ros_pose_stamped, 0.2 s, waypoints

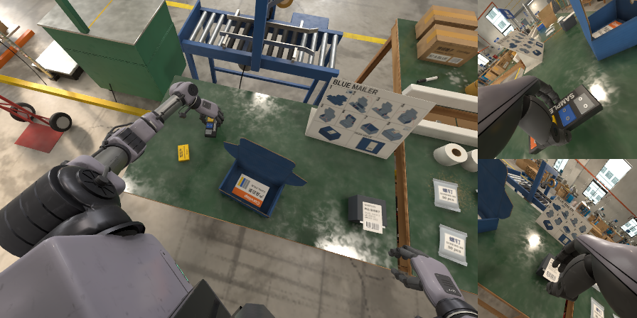R 470 -331 1094, 7 5 -100, 82 57 8, 28, tips 15 25 125, 22 69 125, 5 68 125, -13 69 121, -33 69 109. L 442 501 898, 1 -2 -100, -66 75 -2, 50, tips 15 -13 124, 23 -78 125, 5 -78 125, -14 -78 121, -34 -77 109. Base. Camera 198 41 1696, 25 27 -93, 73 -68 0
right_pose: {position: {x: 0.4697, y: -0.3305, z: 1.0936}, orientation: {x: 0.461, y: 0.886, z: 0.038, w: 0.019}}
right_gripper: {position: 0.0281}
right_thumb: {thumb_x: 0.0151, thumb_y: 0.0254, thumb_z: 0.1247}
right_index: {index_x: 0.0224, index_y: 0.0688, index_z: 0.1251}
right_middle: {middle_x: 0.0050, middle_y: 0.0681, middle_z: 0.1255}
right_ring: {ring_x: -0.0127, ring_y: 0.0685, ring_z: 0.1212}
right_little: {little_x: -0.0328, little_y: 0.0695, little_z: 0.1093}
left_pose: {position: {x: 0.4420, y: 0.5007, z: 0.8977}, orientation: {x: -0.352, y: 0.936, z: -0.010, w: 0.002}}
left_gripper: {position: 0.0503}
left_thumb: {thumb_x: 0.0155, thumb_y: -0.0126, thumb_z: 0.1244}
left_index: {index_x: 0.0233, index_y: -0.0779, index_z: 0.1253}
left_middle: {middle_x: 0.0050, middle_y: -0.0781, middle_z: 0.1251}
left_ring: {ring_x: -0.0135, ring_y: -0.0779, ring_z: 0.1215}
left_little: {little_x: -0.0343, little_y: -0.0766, little_z: 0.1093}
base: {forward: 0.0000, left: 0.0000, turn_left: 0.000}

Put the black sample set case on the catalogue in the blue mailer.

right_pose: {position: {x: 0.4696, y: -0.3303, z: 1.0935}, orientation: {x: 0.461, y: 0.886, z: 0.038, w: 0.019}}
right_gripper: {position: 0.0283}
right_thumb: {thumb_x: 0.0152, thumb_y: 0.0254, thumb_z: 0.1248}
right_index: {index_x: 0.0224, index_y: 0.0693, index_z: 0.1250}
right_ring: {ring_x: -0.0127, ring_y: 0.0678, ring_z: 0.1212}
right_little: {little_x: -0.0327, little_y: 0.0696, little_z: 0.1093}
left_pose: {position: {x: 0.4244, y: 0.5333, z: 0.8977}, orientation: {x: -0.352, y: 0.936, z: -0.010, w: 0.002}}
left_gripper: {position: 0.0353}
left_thumb: {thumb_x: 0.0165, thumb_y: -0.0406, thumb_z: 0.1194}
left_index: {index_x: 0.0223, index_y: -0.0630, index_z: 0.1233}
left_middle: {middle_x: 0.0050, middle_y: -0.0702, middle_z: 0.1240}
left_ring: {ring_x: -0.0136, ring_y: -0.0740, ring_z: 0.1215}
left_little: {little_x: -0.0345, little_y: -0.0745, little_z: 0.1094}
